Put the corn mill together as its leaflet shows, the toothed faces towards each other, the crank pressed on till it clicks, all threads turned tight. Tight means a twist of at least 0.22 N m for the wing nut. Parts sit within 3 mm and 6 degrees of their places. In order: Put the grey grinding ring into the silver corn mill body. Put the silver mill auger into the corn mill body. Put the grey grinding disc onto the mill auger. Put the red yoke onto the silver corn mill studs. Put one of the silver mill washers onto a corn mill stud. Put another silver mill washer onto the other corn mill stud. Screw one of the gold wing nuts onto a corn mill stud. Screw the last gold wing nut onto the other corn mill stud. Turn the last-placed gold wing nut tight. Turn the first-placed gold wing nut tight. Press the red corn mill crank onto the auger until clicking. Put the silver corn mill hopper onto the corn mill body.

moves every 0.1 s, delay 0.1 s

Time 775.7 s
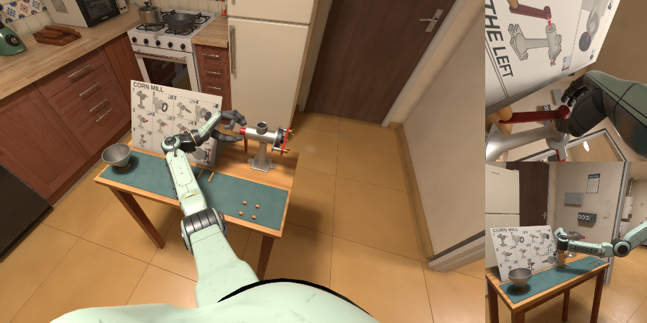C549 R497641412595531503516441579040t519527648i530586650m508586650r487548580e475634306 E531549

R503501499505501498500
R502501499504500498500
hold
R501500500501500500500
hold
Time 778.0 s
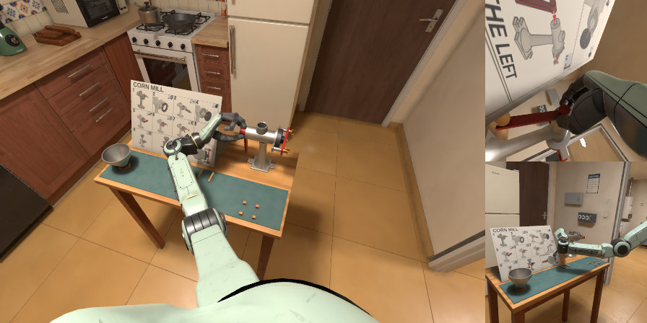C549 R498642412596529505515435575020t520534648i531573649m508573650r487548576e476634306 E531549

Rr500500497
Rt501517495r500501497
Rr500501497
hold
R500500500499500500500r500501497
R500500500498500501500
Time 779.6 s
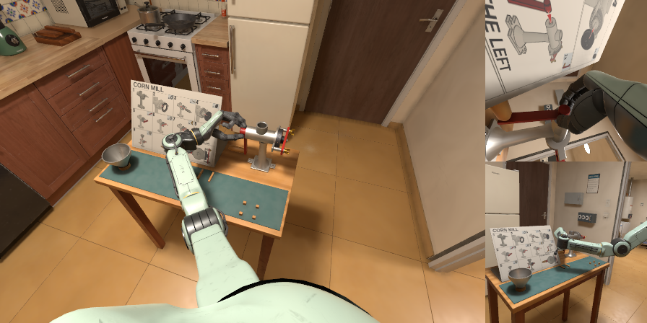C549 R498642412594534500519448584019t521534648i531573650m508572650r487552567e476634306 E531549

R500500500497500501500
hold
hold
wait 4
R500500500499500501500
R500500500497500501500
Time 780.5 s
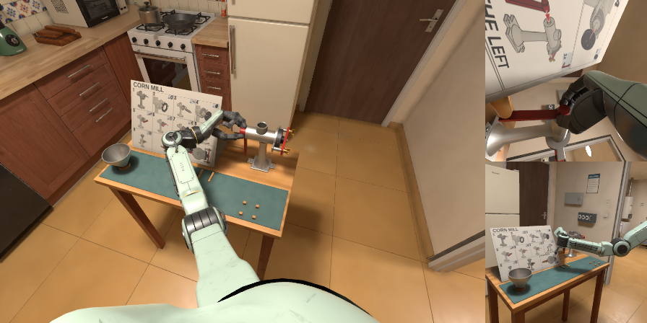C549 R498642412594535499519452585019t521535648i531573650m508572650r487552567e476634307 E531549

R500500500496500501500t499525492
R500500500496500501500
R500500500496500502500
R500500500497500502500
hold
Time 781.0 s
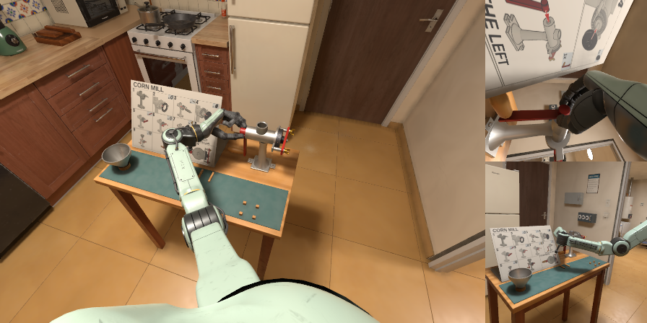C549 R498642412593537496520458589019t520535648i531573650m508572650r487552567e476633307 E531549

R500500500499500500500
hold
Rt498522493i499490496m499488495
Rt498518494i499491497m499490496
Rt498521494i499490497m499489496
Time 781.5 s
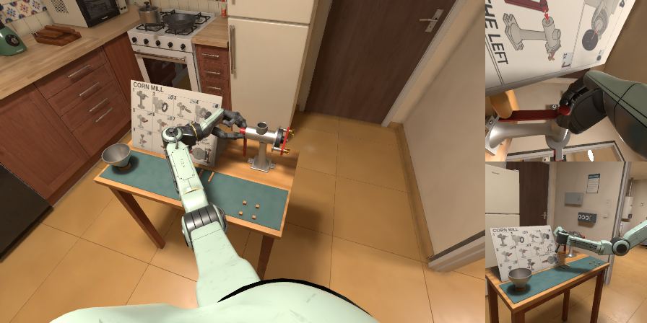C549 R498642412593537496520459589019t520534648i531573649m508572650r487552567e476633307 E531549

Rt499523492i498489496m499487494
Rt499525491
hold
Rt498522493i498490497m500489496
Rt498516495i499493498m500491497
hold
Rt498518495i498492498m500490496
Rt498521493i498490497m500489495
Rt498519494i498491497m500490496
Rt499510497i500496498m500495498
Rt501500500i501500500m499500500
Rt500499500i500501500m500501500
hold
Rt499500500i499501500m500501500
Rt499499500i500501500m500501500
Rt500495500i500505500m500505500r500500501
R500500500t500492500i500510500m500513500r500498505
Rt500494500m500511500r500499506
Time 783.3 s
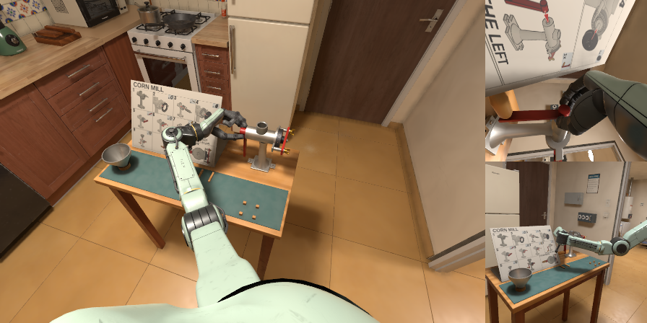C549 R498642412593537496520459589029t520529648i531578650m508577650r487552568e476633307 E531549

Rt500498500m500506500r500499506
Rt500501500r500499506
Rr500499505
Rr500498505
Rr500499503
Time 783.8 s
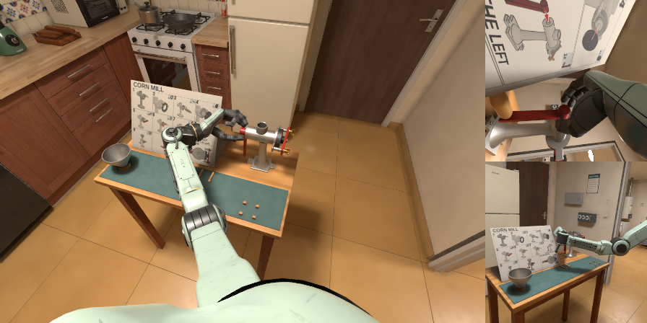C549 R498642413593537496520459589040t520526648i531586650m508586650r487549577e476633307 E531549

hold
hold
R495500500500498500500
R490499499500495500500t500504500i500498500m500497500r500500499
R487498495500494500500t500501500i500499500m501499500r500499500
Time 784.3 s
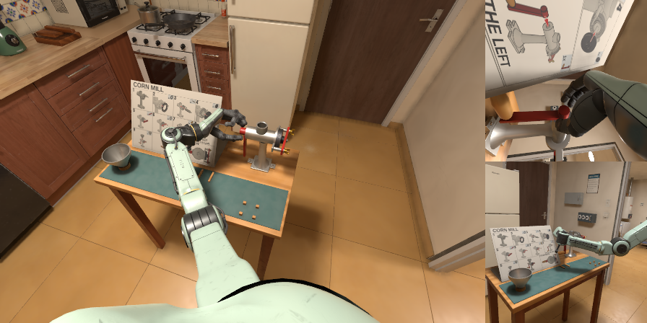C549 R496642412593537499517459590039t520527648i531585650m508585650r487548580e475634306 E531549

R486497488500493500500t500502500i500498500m501498500r500500499
R484494476500494500500t500499500i500501500m500501500r500500501
R482490464500495500500
R479487459500495500500i500501500
R474487460500495502500
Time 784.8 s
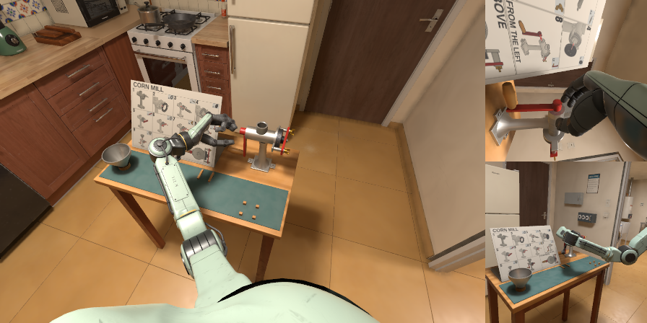C549 R486637398592538511506460591038t520528648i531585650m508585650r487548580e475646291 E531549

R463493470502494506500
R454500481503493510500
R450503488503492512500
R449505491503492513500
R450505492503492513500
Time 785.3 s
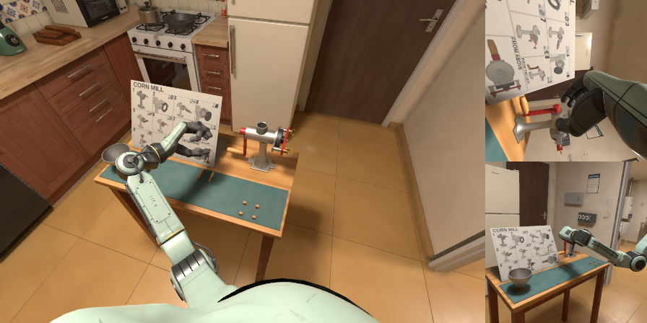C549 R461637388581553526500455589038t520528648i531585650m508585650r487548580e469648283 E531549

R450505492503491513500
R450506492503490514500
R451506492503491514500
R451506492503491513500
R451507492504490513500
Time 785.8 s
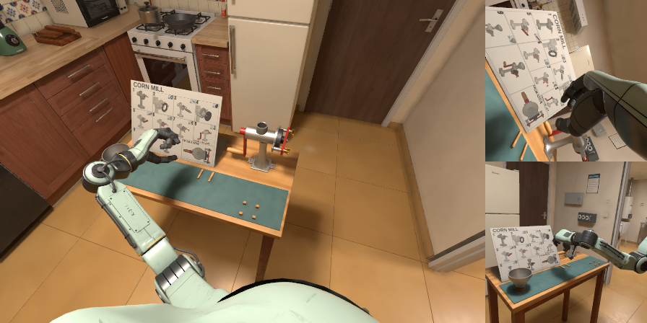C549 R432641384559569542497450586038t520528648i531585650m508585650r487548580e462647279 E531549

R451507492504490514500
R451506493503491514500
R451506493503491514500
R451507493504490514500
R452507492504490514500
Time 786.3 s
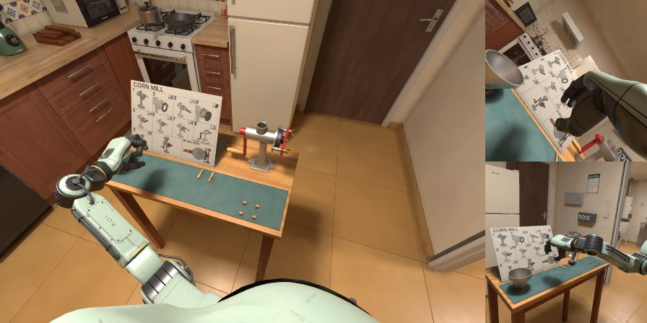C549 R403646380531577556496443582038t520528648i531585650m508585650r487548580e456645275 E531549

R451507492503490513500
R452508493503490513500
R455508494503491513500
R462509497503492511500
R472509501502494508500
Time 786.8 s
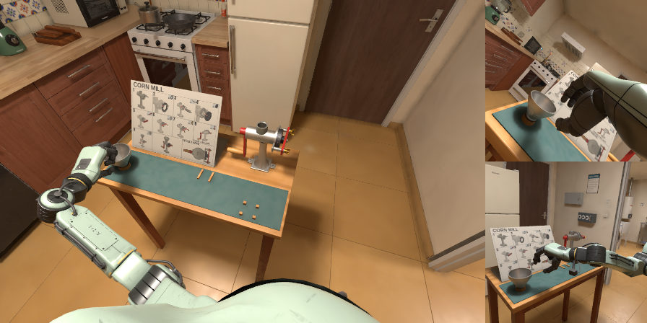C549 R376650377503578563497437578038t520528648i531585650m508585650r487548580e451643273 E531549

R486510504501497505500
R496509506
R500506505
hold
hold
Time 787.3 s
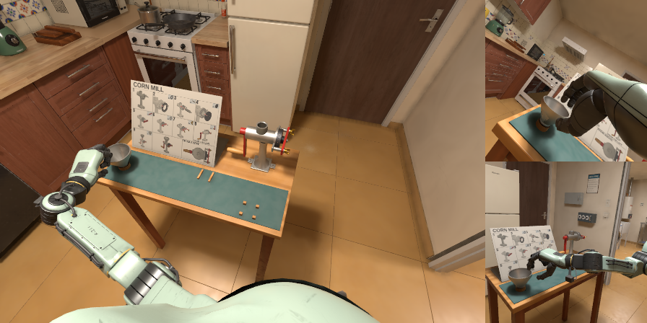C549 R372654379498577564497436577038t520528648i531585650m508585650r487548580e450642274 E531549

hold
R501500500
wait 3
R500504503
R500510507
R500516512501499500500
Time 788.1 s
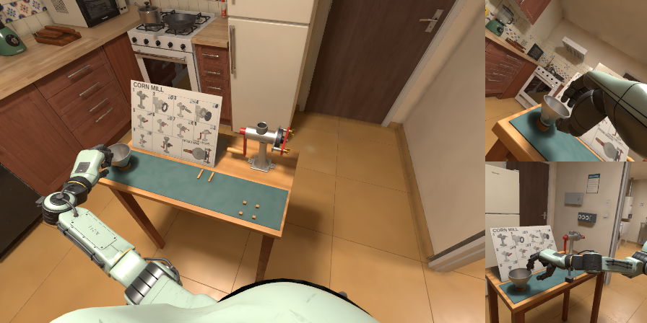C549 R372656381498577564497436577038t520528648i531585650m508585650r487548580e450641275 E531549

R500520515
R500518514
R500514511
R500510508
R500507505
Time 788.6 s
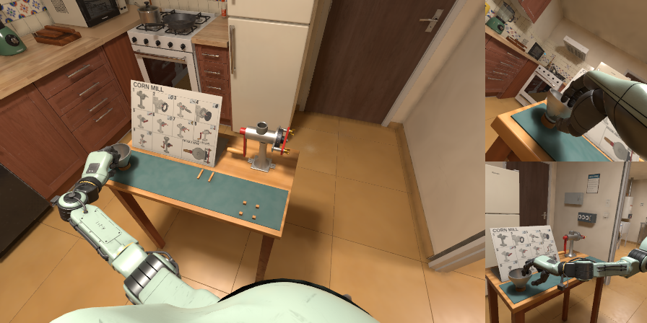C549 R372665388497576564497436576038t520528648i531585650m508585650r487548580e449639278 E531549

R500503503
hold
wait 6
Rt500502500i500497500m500496500
Rt500504500i500495500m500495500
Ri500495500m500495500
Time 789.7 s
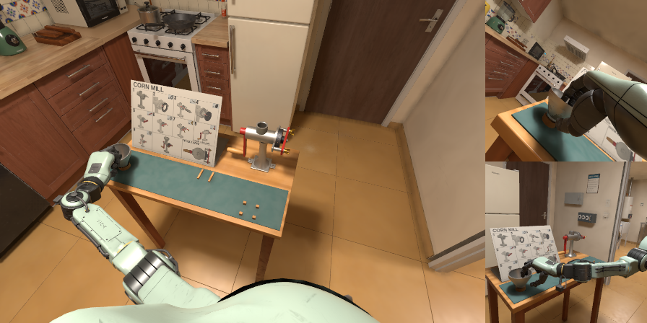C549 R372666388497576564497436576035t520529648i531583650m508583650r487548580e449638279 E531549

Rt500503500i500495500m500495500
Rt500503500i500495500m500495500
Rt500503500i500495500m500495500
Rt499503500i500495500m500495500
Rt499503500i500495500m500495500
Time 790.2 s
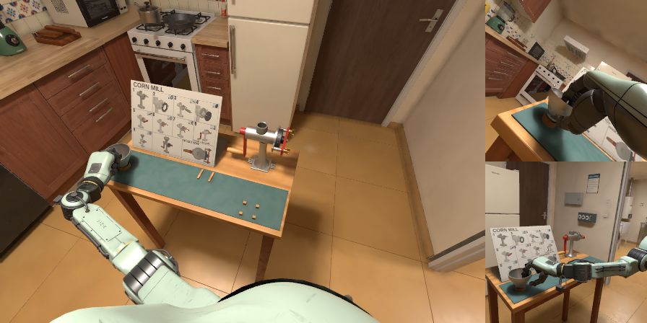C549 R372666388497576564497436576022t520534648i531575650m508575650r487548580e449638279 E531549

Rt500504500i500495500m500495500
Rt500504500i500495500m500495500
Rt500504500i500495500m500495500
Rt500504500i500494500m500494500
Rt500504501i500494500m500494500
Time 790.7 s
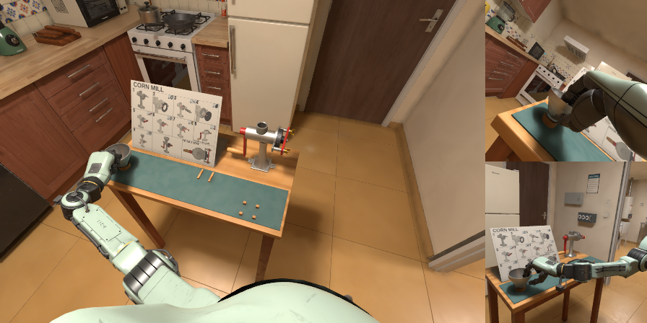C549 R372666388497576564497436576009t519539648i531568650m508568650r487548580e449638279 E531549

Rt500504500i500495499m500500499
Rt500505500
Rt500502499m500498499
Rt501515495i498493498m500491497r500500498
Rt503527489i496486495m499484494r500500496
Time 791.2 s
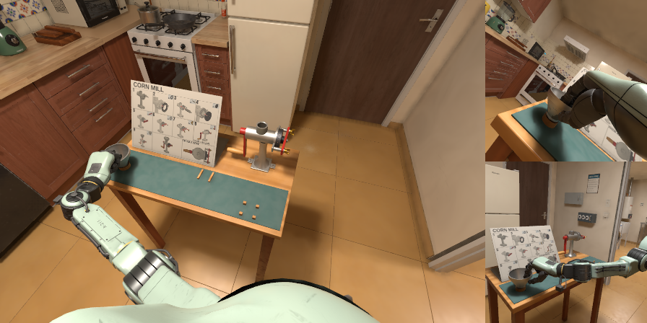C549 R372666388497576564497436576001t519543649i531563650m508565650r487548580e449638279 E531549

Rt505536483i495482492m498482491
Rt505536483m498484491r500500496
Rt505537483i495483492r500500497
Rm497484491r500500497
Rr500501497
